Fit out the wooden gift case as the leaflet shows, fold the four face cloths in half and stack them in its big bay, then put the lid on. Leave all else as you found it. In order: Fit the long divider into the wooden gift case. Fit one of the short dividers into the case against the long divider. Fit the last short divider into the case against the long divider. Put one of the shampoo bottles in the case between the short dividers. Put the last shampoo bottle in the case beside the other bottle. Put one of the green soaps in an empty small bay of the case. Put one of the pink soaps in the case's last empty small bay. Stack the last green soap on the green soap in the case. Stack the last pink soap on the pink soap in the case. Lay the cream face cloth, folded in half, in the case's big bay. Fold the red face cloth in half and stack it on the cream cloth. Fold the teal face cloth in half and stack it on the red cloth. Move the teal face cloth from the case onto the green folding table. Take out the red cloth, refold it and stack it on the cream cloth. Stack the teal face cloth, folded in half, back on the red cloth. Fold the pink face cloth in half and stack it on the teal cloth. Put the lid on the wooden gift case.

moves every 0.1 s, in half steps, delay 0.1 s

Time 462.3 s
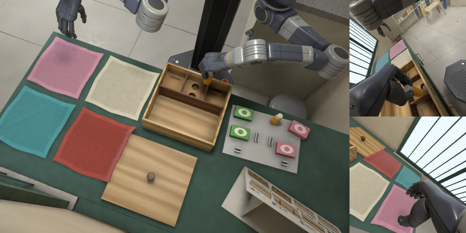C568 R420720421500600500460500408062t515508625i521585625m504586625r488586622l472589609e491682410 L544731387500600500595500468010t515468624i521446625m503440626r487448621l473446609e643694376

L470512517e472496483
L482510512e486494492
hold
hold
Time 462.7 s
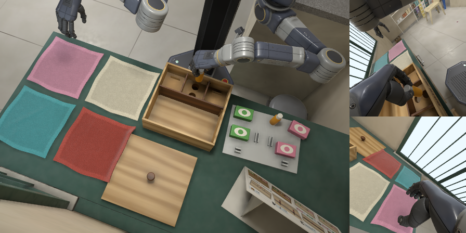C568 R420720421500600500460500408062t515508625i521585625m504586625r488586622l472589609e491683410 L539733390500600500595500468010t515468624i521446625m505439626r487448621l473446609e639693374

L500498502
L500498502
L500506502
L500520504500500502500
L500534504
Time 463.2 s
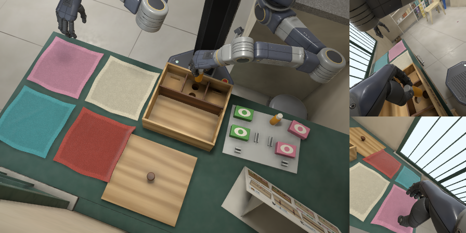C568 R420720421500600500460500408062t515508625i521585625m504586625r488586622l472589609e491683410 L538734390500600500595500468010t515468624i521446625m505439626r487448621l473446609e639694374

L502542504
L500544504498500502500
L500544504e500520500
L500540504e500516500
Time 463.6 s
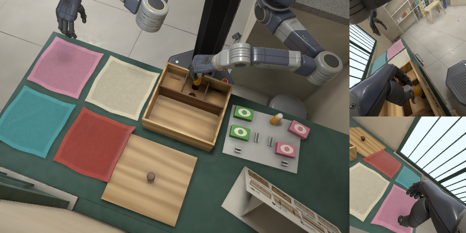C568 R420720421500600500460500408062t515508625i521585625m504586625r488586622l472589609e491682410 L538744390499600500595501467010t515468624i521446625m505439626r487448621l473446609e639699374

L502536504e502514500
L502524504
L500508502
hold
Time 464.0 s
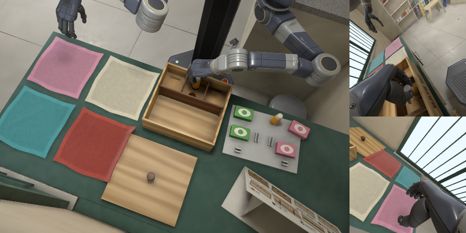C568 R420720421500600500460500408062t515508625i521585625m504586625r488586622l472589609e491683410 L538750391499600499595501468010t515468624i521446625m505439626r487448621l473446609e640701374

hold
hold
L502502502
L502504502
L502506502
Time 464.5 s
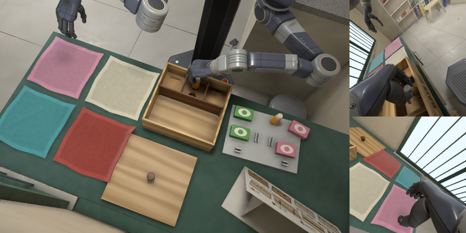C568 R420720421500600500460500408062t515508625i521585625m504586625r488586622l472589609e491683410 L538751391498600499595501467010t515468624i521446625m505439626r487448621l473446609e640702374

L502508502
L500508502t501479492m500513493
L500508502
L500508502
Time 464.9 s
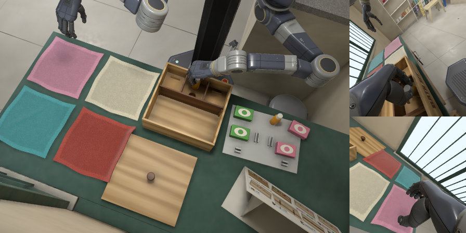C568 R420720421500600500460500408062t515508625i521585625m504586625r488586622l472589609e491683410 L538753391499600499595501467010t515468624i521446625m504440625r487448621l473446609e640703374

L500510502
L500510502
L502508502
L502508502
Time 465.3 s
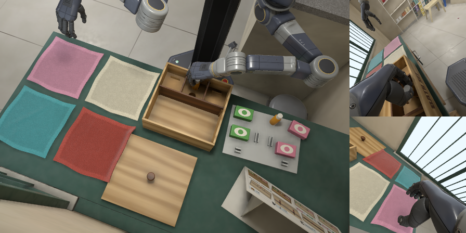C568 R420720421500600500460500408062t515508625i521585625m504586625r488586622l472589609e491683410 L538755391498600499595501467010t515468624i521446625m504440625r487448621l473446609e640704374

L502510502
L500510502
L500508502
L500504502
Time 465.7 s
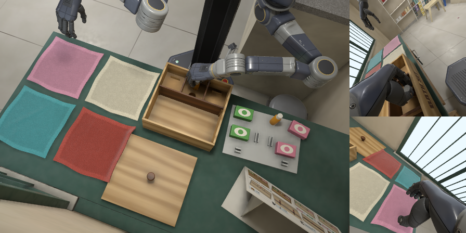C568 R420720421500600500460500408062t515508625i521585625m504586625r488586622l472589609e491683410 L538757391499600499595501467010t515468624i521446625m504440625r487448621l473446609e640706374

hold
hold
L502500502t501489497i499506498m501507497
L502502502t501500500i500501500m500501500
Lt500501500i500499500m500499500r500498500l500498500
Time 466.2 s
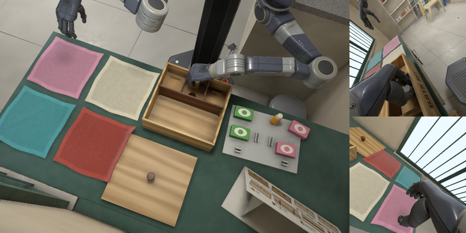C568 R420720421500600500460500408062t515508625i521585625m504586625r488586622l472589609e491683410 L538758391499600499595501467012t515469624i521445625m504439625r487448621l473446609e640706375

Lt500502500i500497500m500497500r500497500l500497500
Lt500503500i500496500m500496500r500495500l500495500
Lt500507500i500487500m500492500r500492500l499490500
Lt500505500i500489500m500495500r500487500l500490500
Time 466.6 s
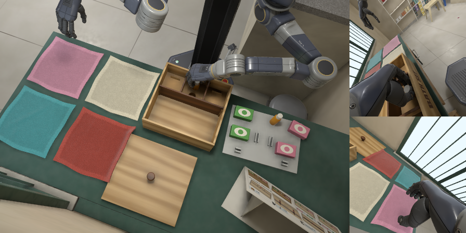C568 R420720421500600500460500408062t515508625i521585625m504586625r488586622l472589609e491683410 L538758391498600499595501467021t515473624i521440625m504434626r487443621l473440609e640706375

Lt500502500r500488500l500491500
Lt500499500l500493500
Lr500496500l500495500
Li500499500
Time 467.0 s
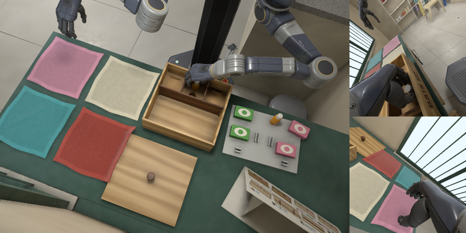C568 R420720421500600500460500408062t515508625i521585625m504586625r488586622l472589609e491683410 L538758391498600499595501467028t515475624i521432625m504432625r487431621l472430609e640706375

L500496502m500499500
L500480502e496486498
L500462502t500501500i500499500r500499500l500499500e502480498
Re500500500 L504448502e502474500
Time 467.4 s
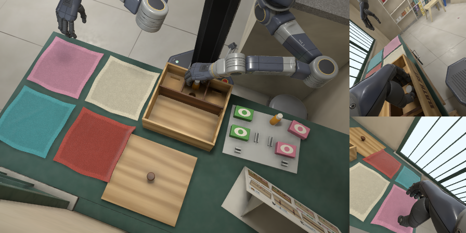C568 R420720421500600500460500408062t515508625i521585625m504586625r488586622l472589609e491682410 L538754391498600499595501467029t515475624i521431625m504431625r487430621l473429609e640703374

Re500502500 L508442500500498500500m500499500e508472504
L524452492500490500500e528474517
L540466483500480500500
L556482477502472500500
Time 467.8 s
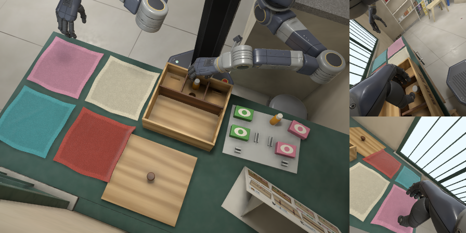C568 R420720421500600500460500408062t515508625i521585625m504586625r488586622l472589609e491683410 L543744388498600499597501475031t515476624i521430625m504430626r487430621l473428609e646698378

L569494473502468500500t500501500i500499500l500499500
L573500469500466500500e573500567
L571500469500466498500e567494569
L571500471500468498500e557496571
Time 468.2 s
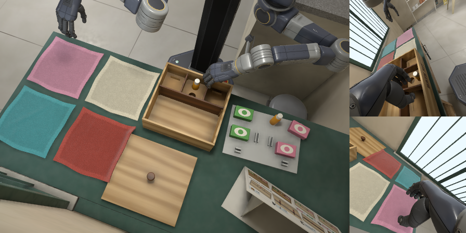C568 R420720421500600500460500408062t515508625i521585625m504586625r488586622l472589609e491682410 L558743382498600499600502500032t515476624i521429625m504430626r487429621l473427609e661698393

L571500471500468498500m500499500r500499500e551500573
L571498469500466500500e544504575
L571500469500466500500e537506573
L571500471500466498500e533502571
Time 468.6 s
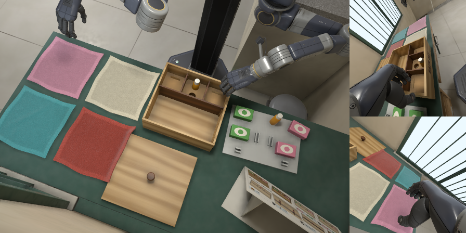C568 R420720421500600500460500408062t515508625i521585625m504586625r488586622l472589609e491682410 L574743375498600499597502525032t515477624i521429625m504429626r487429621l473427609e672699410

L571500471500466498500t500501500l500499500e527500569
L571498469500466500500e521498566
L571498469500468500500e515498560
L571498469500468498500e511498552
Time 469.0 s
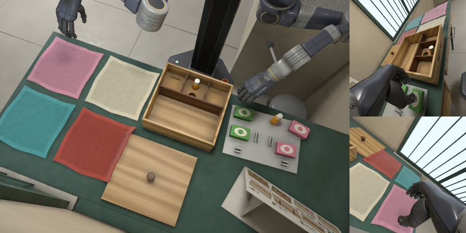C568 R420720421500600500460500408062t515508625i521585625m504586625r488586622l472589609e491682410 L590743368498600499587502549033t515477624i521429625m504429626r487429621l473426609e676699425

L571500471500466498500i500499500r500499500e507492550
L571498471500466498500
L571496469500466500500e503516534
L569498469500468500500e498578516
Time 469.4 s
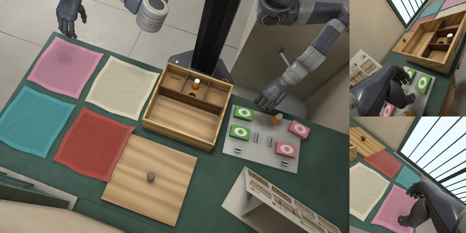C568 R420720421500600500460500408062t515508625i521585625m504586625r488586622l472589609e491683410 L605743361499600500572501569034t515477624i522429625m504429626r487428621l473426609e678700435

L567502471500468500500t500501501m500499500l500499500e490616504
L563508475500470498500e484602498
L554512479502474498500t500501500e482576496
L538524485500482498500e478572496
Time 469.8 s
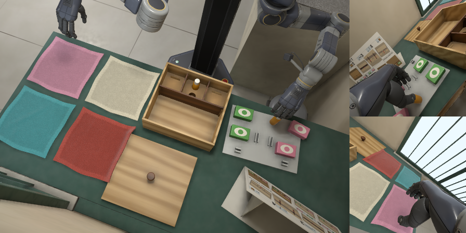C568 R420720421500600500460500408062t515508625i521585625m504586625r488586622l472589609e491683410 L619745355499600500555500584035t515478625i522428625m504428626r487428621l473426609e675721436

L526538491500490498500e474572497
L516546494e470572499
L508546496500498500500e466570501
L504540500e466562501
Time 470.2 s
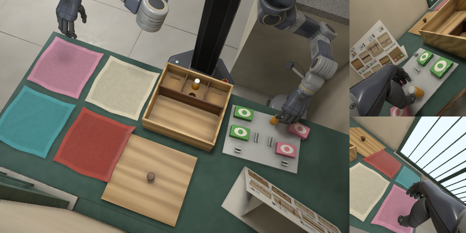C568 R420720421500600500460500408062t515508625i521585625m504586625r488586622l472589609e491683410 L623754353499600500551500586035t515479624i522428625m504428626r487428621l473426609e668737437

L502532502e470548501
L500518502e482526500
hold
hold
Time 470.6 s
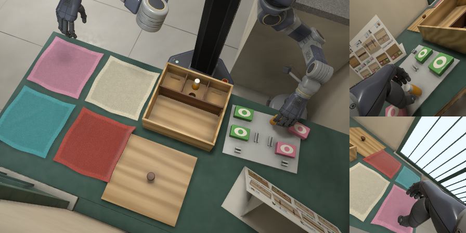C568 R420720421500600500460500408062t515508625i521585625m504586625r488586622l472589609e491683410 L624759353499600500550500586035t515479624i522428625m504428626r487428621l473426609e664744437

L500498502
Lt500496500i499504500m500505500r500504500l500505500
Lt500495500i499505500m500506500r500505500
Li500505500m500506500l500506500
Lt500496500i500505500m500506500r500505500l500505500
Lt500496500i500505500m500506500r500505500l500505500
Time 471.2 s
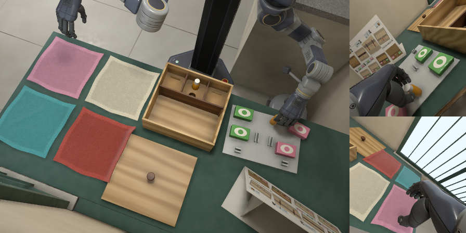C568 R420720421500600500460500408062t515508625i521585625m504586625r488586622l472589609e491683410 L624759353499600500550500586025t515474624i521433625m504434626r487432621l473431609e664744437

Li500505500m500506500r500505500l500504500
Lt500496500i500506500m500506500r500505500l500504500
Lt500501500i500506500m500501499r500505500l500504500
Li500506500r500505500l500504500
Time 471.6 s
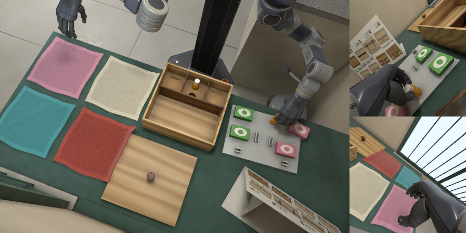C568 R420720421500600500460500408062t515508625i521585625m504586625r488586622l472589609e491683410 L624759353499600500550500586016t515471625i521440626m504440626r487439621l473437609e664744437

Lt500498499i500501499m500503499r500507500l500506500
Lt501486497i500504498m500505499r500506500l500507500
Lt502479494i499507497m501507498
Li499508497
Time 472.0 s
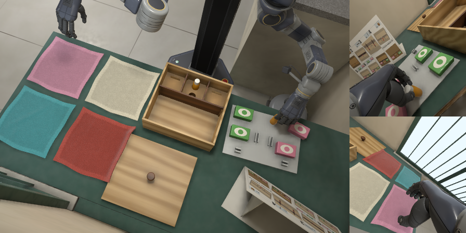C568 R420720421500600500460500408062t515508625i521585625m504586625r488586622l472589609e491683410 L624759353499600500550500586014t516470624i521442625m503440626r487446622l472444609e664744437

Li499509497m501508497
Lt501482494i500510496
Lm500509496
hold
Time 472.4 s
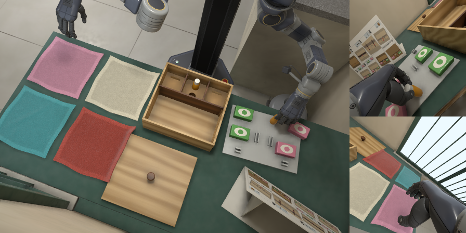C568 R420720421500600500460500408062t515508625i521585625m504586625r488586622l472589609e491683410 L624759353499600500550500586013t516469624i521442625m504440626r487447621l473446609e664744437

L500496502t500482494
L500486502m501509496e496504488
L500472502e492510478
L498458502e495504470
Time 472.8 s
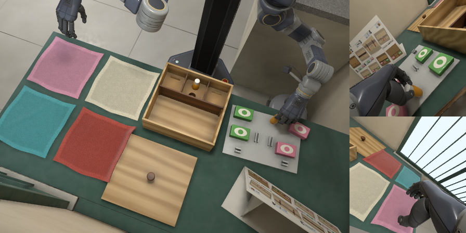C568 R420720421500600500460500408062t515508625i521585625m504586625r488586622l472589609e491683410 L624757353499600500550500586012t516469624i522442625m503440626r487447621l473446609e664745435

L498450502e507486468
L500442502
L500434502t500480494i499510497m501510496
L496430504t500480493
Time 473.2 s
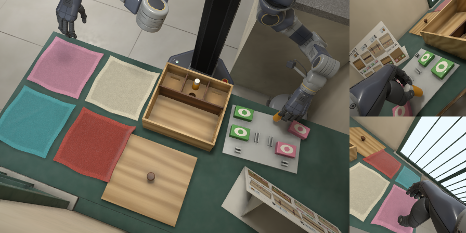C568 R420720421500600500460500408062t515508625i521585625m504586625r488586622l472589609e491683410 L624746353499600500550500586012t516469624i522442625m503440626r487447621l473446609e666740428

L490432506i499511496m501511495
L476440510500498500500t501479493
L460452513t501479492e511458468
L444470517500498500500e505468468
